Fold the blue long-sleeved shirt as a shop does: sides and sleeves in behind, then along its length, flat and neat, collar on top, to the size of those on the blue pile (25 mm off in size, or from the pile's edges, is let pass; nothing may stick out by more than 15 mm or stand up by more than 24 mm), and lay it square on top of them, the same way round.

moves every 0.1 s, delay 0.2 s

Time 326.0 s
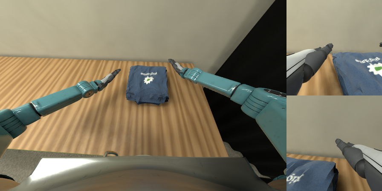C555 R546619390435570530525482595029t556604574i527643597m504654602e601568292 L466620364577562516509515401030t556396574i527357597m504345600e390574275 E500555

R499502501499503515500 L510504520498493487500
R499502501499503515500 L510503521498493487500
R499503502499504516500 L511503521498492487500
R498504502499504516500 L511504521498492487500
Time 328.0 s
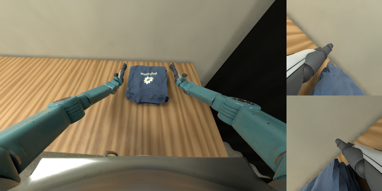C555 R542621394410508542543515589029t556604574i527643597m504654602e587580291 L483622395590508542543485411030t556396574i527357597m504345600e430582294 E500555

R497500500 L503500500
R494501500 L505501499
R493501500 L506501499
R493501500 L507501499
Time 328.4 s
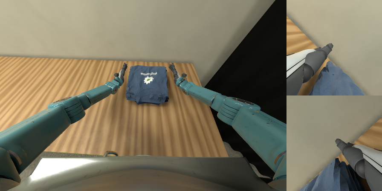C555 R541621394410509542543515589029t556604574i527643597m504654602e587580291 L484622395590508542543485411030t556396574i527357597m504345600e430582294 E500555

R493501501 L507501499
R492501501 L507500499
R492501500 L507500500
R492501500 L508500500
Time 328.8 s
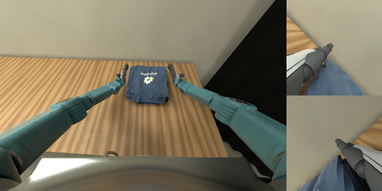C555 R538622394410509542543515589029t556604574i527643597m504654602e585581292 L486623395590508542543485411030t556396574i527357597m504345600e432583294 E500555

R492501500 L508500499
R492500501 L507500499499501500500
R492500500500500501500 L507500499
R494501500 L506500500
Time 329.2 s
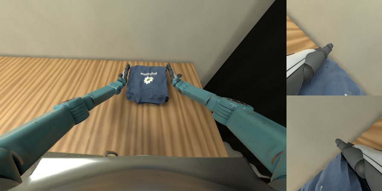C555 R534622394410509542543515589029t556604574i527643597m504654602e583582292 L489623395590508542543485411030t556396574i527357597m504345600e434584294 E500555

R496501500 L504501500
L502500500
hold
hold
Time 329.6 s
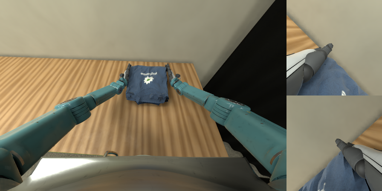C555 R532622394410508542543516589029t556604574i527643597m504654602e581582292 L492623395591509542542484411030t556396574i527357597m504345600e435583294 E500555

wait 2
R502500500 L498500500
R503500500 L496500500
R505500500 L494500500
R507499500 L493499500
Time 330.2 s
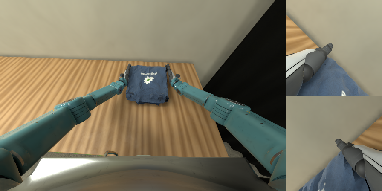C555 R532622394410508542543516589029t556604574i527643597m504654602e581582292 L491623394591509542542484411030t556396574i527357597m504345600e435584294 E500555

R509499499 L492499500
R510499498 L490499500
R510499498 L490499499501500500500
R510499498500501499500 L491499499
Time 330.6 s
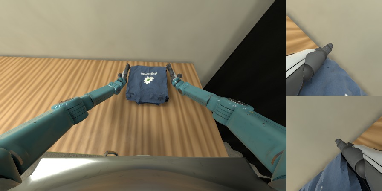C555 R535622394410508542543515589029t556604574i527643597m504654602e583582292 L488623394591509542542484411030t556396574i527357597m504345600e433583294 E500555

R510498498 L494500498
R509499497500500500500 L496500497
R509498498 L498501492
R507498497 L499501487
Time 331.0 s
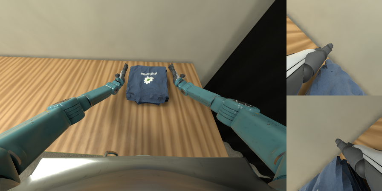C555 R540622393410509543544515588029t556604574i527643597m504654602e587582290 L485622394591508542542485411030t556396574i527357597m504345600e430583293 E500555

R506498496 L499500480
R506499494500499500500 L499499474
R506498493 L498500469
R506498492500499500500 L498500466
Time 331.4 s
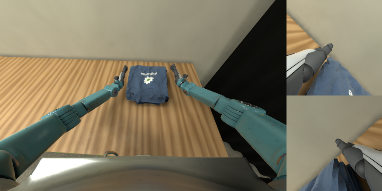C555 R542621391410508543544515589029t556604574i527643597m504654602e590581289 L484622387590508542543485411030t556396574i527357597m504345600e424588287 E500555

R505498490500499500500 L498499465
R505497489500499500500 L498499465
R505498487500499500500 L498499467
R505498485500499500500 L499499471500499499500
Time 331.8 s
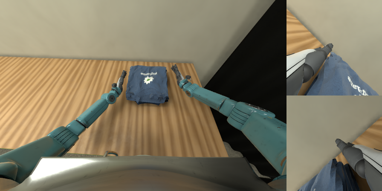C555 R545620388409508541542515589029t556604574i527643597m504654602e595581286 L483622373590509542543485411030t556396574i527357597m504345600e422601269 E500555

R504497484 L499500477
R504497483500498500500 L500500482
R503498482 L501500489
R502498481 L502500494
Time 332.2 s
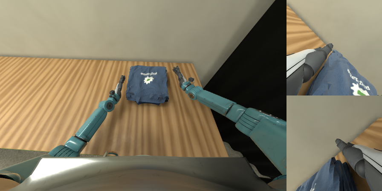C555 R547619381409509540541515590029t556604574i527643597m504654602e601582280 L482622362590508543544485411030t556396574i527357597m504345600e425608254 E500555

R502497480 L504500496
R502496478501499500500 L506500496
R502497477 L509501496
R501497477500498501500 L510501497
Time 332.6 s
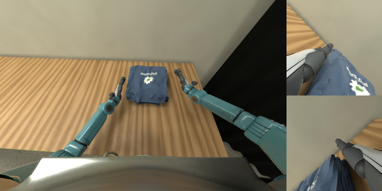C555 R548618373408509539540515590029t556604574i527643597m504654602e607584273 L484622359590508543543484411030t556396574i527357597m504345600e426609250 E500555

R500497477 L511501497
R500497478 L511500498
R500497480500499500500 L510500498
R499498483 L508500499
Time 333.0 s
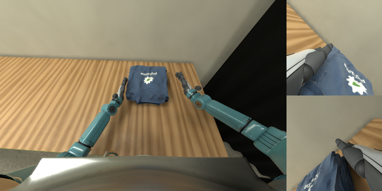C555 R548616363408508538539515591029t556604574i527643597m504654602e612585264 L488623358590508543543484411030t556396574i527357597m504345600e430610248 E500555

R499498487 L506501499
R499499491 L504501500
R500499495
L501500500
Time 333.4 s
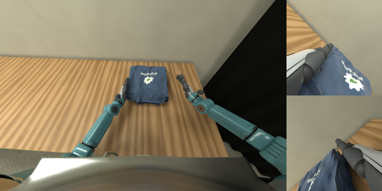C555 R548616357408509537538515591029t556604574i527643597m504654602e614587256 L491623357590508543543485411030t556396574i527357597m504345600e434610248 E500555

L501500500
hold
hold
hold
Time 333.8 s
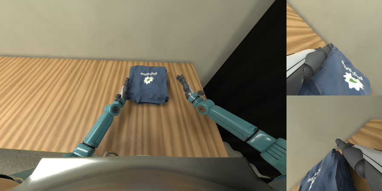C555 R548615356407508537538515591029t556604574i527643597m504654602e614587255 L492623357590508543543485411030t556396574i527357597m504345600e435610248 E500555

hold
R500500502 L501500500
R499500503500500501500 L502500500
R499500505500500502500 L503500500500500501500
R499500506500500503500 L504500499
R499501507500501503500 L504500499
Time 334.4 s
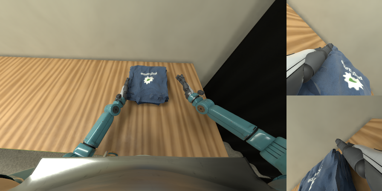C555 R548615357407508537538516591029t556604574i527643597m504654602e614587256 L492623357590508543543485411030t556396574i527357597m504345600e435610248 E500555

R499501509500501503500 L503500500m500501500
R498500510499501503500 L503501500
R498500511499501504500
R499501511500501504500 L500500500m500500498
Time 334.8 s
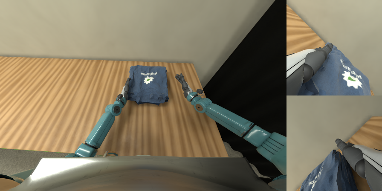C555 R548615360407503538538517591029t556604574i527643597m504654602e613586260 L494623357590509543544485411030t556396574i527357597m504346602e437611247 E500555

R499501511500501504500 L497499500m500500498
R498500511499501504500 L493500500m500500497
R498500510499501504500 L490500501m500497494
R499501510500501504500 L488499501m500497495
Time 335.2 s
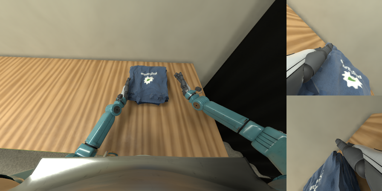C555 R547616365408498539538520590029t556604574i527643597m504654602e611586264 L493623357590509543544485411028t556396574i527357597m505349605e437611247 E500555

R499500511500501504500 L487498502m500499500
R498500511499501504500 L486499502m500502503
R498500511499501504500 L485499502m500501502
R499501511500501504500 L488499502
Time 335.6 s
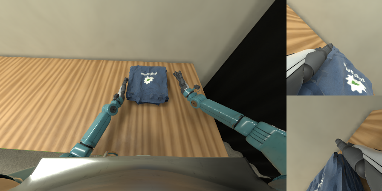C555 R546615369409493540538523590029t556604574i527643597m504654602e608586269 L488622358590509543544485411030t556396574i527357597m505346601e432610248 E500555

R498501510500501503500 L492499502
R499500511500501503500 L496500503
R498501510499501504500 L499500505
R499500511499502504500 L500500508
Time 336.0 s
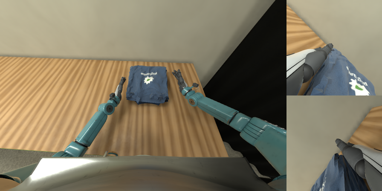C555 R546615374410488541537525589029t556604574i527643597m504654602e605586273 L483622358590509543544485411029t556396574i527357597m505346602e427609249 E500555

R499501511499501504500 L500500510
R499501511500501504500 L500500512
R498500511500501504500 L500500514
R498501511499501504500 L500500516
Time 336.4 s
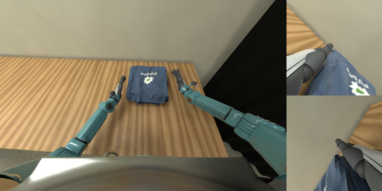C555 R545615379411482543537529588029t556604574i527643597m504654602e600586278 L483622363590509543543485411029t556396574i527357597m505346602e426608253 E500555

R499500511499501504500 L501500517
R498501510500502504500 L501500519
R498500511500502504500 L501500520500501500500
R499501511499501504500 L501500521
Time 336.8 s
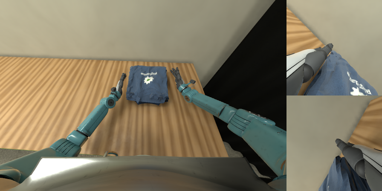C555 R545615383413478544536531588029t556604574i527643597m504654602e597585281 L484622369590508543543485411029t556396574i527357597m505346602e425606259 E500555

R498500510499501503500 L500500521
R499500508500501503500 L501501521
R499500506500501503500 L501500521
R499500505 L500500520
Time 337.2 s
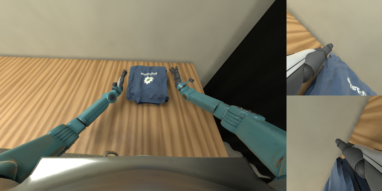C555 R544615387415474546536534587029t556604574i527643597m504654602e591585285 L484622377591508542542485411029t556396574i527357597m505346602e422600271 E500555

R499500504500500501500 L501500519
R499500502 L501500518
R497501501 L501500517
R494501501 L501501515
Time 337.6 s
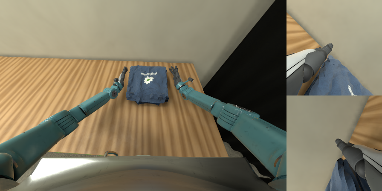C555 R544615389416471546536534587029t556604574i527643597m504654602e588585287 L485622386591508542542485411029t556396574i527357597m505346602e422592283 E500555

R493501502 L501500513
R492501502 L501500511
R492500501 L500500509
R492500501 L502500506
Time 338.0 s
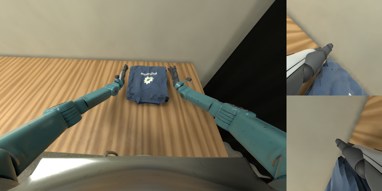C555 R541616390416471546536534587029t556604574i527643597m504654602e586585288 L485622392591508542542485411029t556396574i527357597m505346602e426585291 E500555

R492501502 L504500503
R492501502 L509500502
R492501502 L512501502
R493501502 L514501501
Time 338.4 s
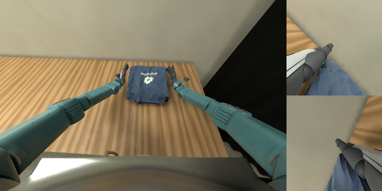C555 R537616391416471546536534587029t556604574i527643597m504654602e583586288 L487622394591508542542485411029t556396574i527357597m505346602e431583294 E500555

R493500501 L514501501
R491500501 L513501500
R492501501 L511500500
R494500502 L508501500
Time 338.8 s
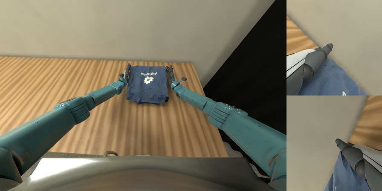C555 R534616391416471546536534587029t556604574i527643597m504654602e581586289 L492623394591508542542485411029t556396574i527357597m505346602e435583294 E500555

R496500502 L506501500
R497500501
hold
Rm501499500
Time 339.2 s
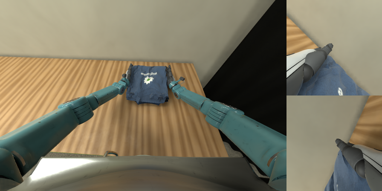C555 R532616392416471546536534587029t556604574i527643597m504654602e578586290 L495623394590509542543485411029t556396574i527357597m505346602e438583294 E500555

hold
hold
hold
R504500499500500499500 L497499500
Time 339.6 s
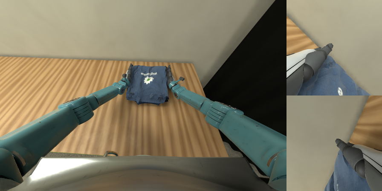C555 R532616392416471546536534587029t556604574i527643597m505653602e578586290 L495623394590509542543485411029t556396574i527357597m505346602e438583294 E500555

R508499498500500497500m499500501 L492498499
R512499497500499496500 L488498499
R514499496500499495500 L486498500
R514499496500499495500 L485498500
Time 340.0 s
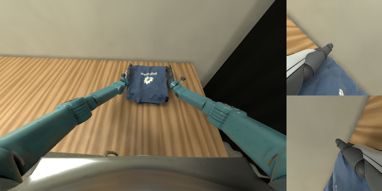C555 R534616391415474546537533587029t556604574i527643597m504653602e580586289 L493622394590509542543485411029t556396574i527357597m505346602e436584294 E500555

R515499497500499495500 L485497499
R515499497500499494500 L484497499
R514499497501499494500 L485497500
R512500497501499496500m500501499 L488498500
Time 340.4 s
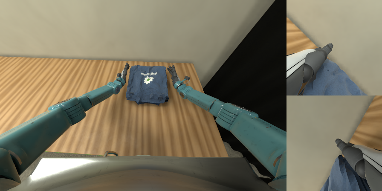C555 R540616390413480545538531587029t556604574i527643597m504653602e587585287 L487621394590509542543485411029t556396574i527357597m505346602e430584293 E500555

R510499497500500497500 L490498500500500499500
R505499498500500498500 L495499499
hold
hold
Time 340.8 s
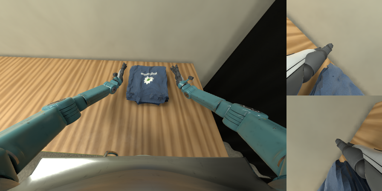C555 R545616388412485544539528588029t556604574i527643597m504654602e592583286 L482620394590508542543484411029t556396574i527357597m505346602e426583293 E500555

hold
hold
R501500499500499499500 L498499498500501502500
R502500498500499498500 L496499496501502503500
R503499496501499496500 L494499494501503504500
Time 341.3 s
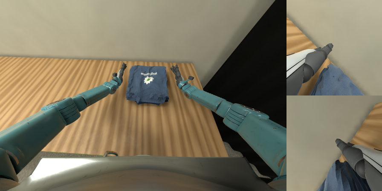C555 R545616388411486543539528588030t556604574i527643597m504654601e593583286 L481620393591509541542485411029t556396574i527357597m505346602e424583292 E500555

R503499495501498495500 L493498491501503505500
R503500494501498495500 L492497489501504507500
R504499493501498494500 L490497487501505508500
R505499491501497493500 L489496486501505509500
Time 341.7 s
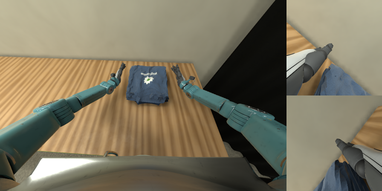C555 R546616387410490542538524589030t556604574i527643597m504654601e595582285 L479620391591514538540489409029t556396574i527357597m505346602e420583291 E500555

R506499490501496492500 L489497483501506510500
R505499489502496491500 L488496481502507512500
R506499489502496490500 L487496480502508513500
R506499488502496489500 L488496479502508513500
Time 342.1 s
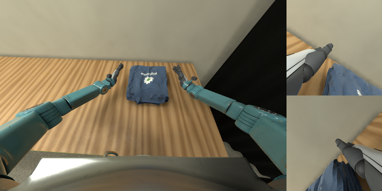C555 R548616383407500538537519591030t556604574i527643597m504654601e601580283 L474619384591526531534495406029t556396574i527357597m505346602e410582287 E500555

R506498488502496489500 L489495479502508513500
R506499487502495489500 L491496478501508513500
R506499487502495489500 L492496478501508513500
R506498488502496489500 L493497479502508514500
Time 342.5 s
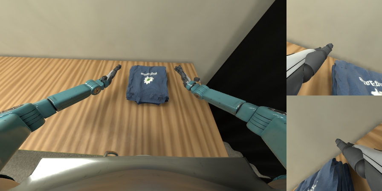C555 R551616377406515532533510594030t556604574i527643597m504654601e609576279 L469618374587545521522504402029t556396574i527357597m505346602e397576282 E500555

R506498488502496490500 L495497479502508514500
R505498487502495490500 L497498478502509513500
R505499487502495489500 L498498478502509513500
R505498487502496489500 L500498478503509514500
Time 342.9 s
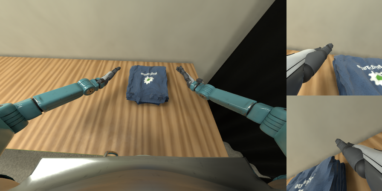C555 R553616372408527527529503596030t556604574i527643597m504654601e613573276 L466618366579559514511510401029t556396574i527357597m505346602e391572279 E500555

R505498487502496489500 L501498478504510515500
R505498487502495490500 L502498477505510515500
R505499487502495490500 L502498476505510515500
R505499487502496489500 L502499476504510515500
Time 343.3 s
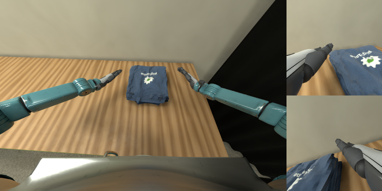C555 R555616366412541523523496597030t556604574i527643597m504654601e619568273 L465617356566574508494516401029t556396574i527357597m505346602e386566277 E500555

R504499487502496489500 L503499476504510515500
R504499487502495489500 L504499476505510514500
R504499487502495489500 L504499476505510514500
R504499487502496490500 L504499477505510515500
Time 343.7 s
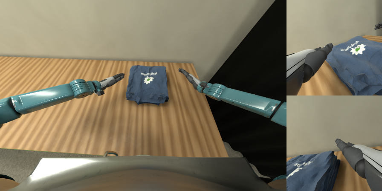C555 R557616360419555518514489598030t556604574i527643597m504654601e624562270 L466617344548588506474520405029t556396574i527357597m505346602e382562274 E500555

R504499487502496490500 L505499478504510515500
R504499487503495490500 L506499479504510515500
R504499486504494490500 L506499479505510515500
R504499486504494491500 L506499481505510515500
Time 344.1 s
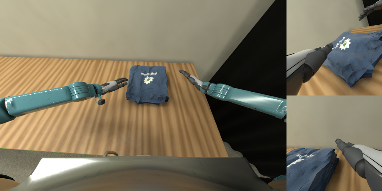C555 R559616355426565516507484598030t556604574i527643597m504654601e626558268 L467617336531595506459519411029t556396574i527357597m505346602e381561274 E500555

R504499486504494491500 L506500483504510514500
R503499486505494491500 L508501485503508511500
R503500486505495491500 L509502486501505507500
R503500486504495491500 L511504486e506503506
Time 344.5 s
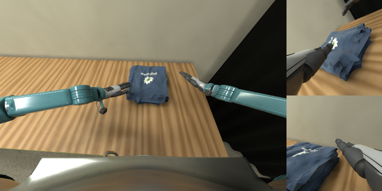C555 R561615349434574514496478597030t556604574i527643597m504654601e629554265 L469617328512599510443515419029t556396574i527357597m505346602e382560276 E500555

R504500486504495490500 L513506487499501501500
R503499486504494490500 L514509487499501501500
R503500486504494491500 L514511488499501501500
R503499486504494491500 L513511491499502501500
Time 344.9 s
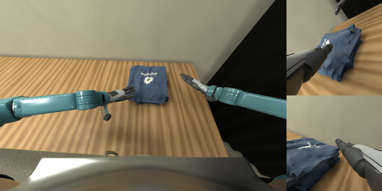C555 R563616343444582515486473595030t556604574i527643597m504654601e631552262 L473619323507599510440512421029t556396574i527357597m505346602e385562279 E500555

R503500486505495491500 L511511493
R503500486505495491500 L507510496
R503500485504494491500 L503510498
R503499485504494490500 L501510499
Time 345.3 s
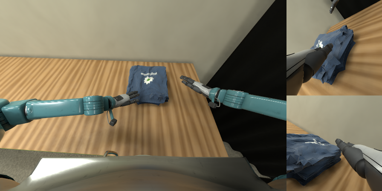C555 R565616337455587517474469592030t556604574i527643597m504654601e633548258 L478624319506599509438511422029t556396574i527357597m505346602e389566280 E500555

R503500485504495490500 L501510500
R502500485504495491500 L501510500
R503501486504495491500 L500510500
R502500487504495492500 L500509500
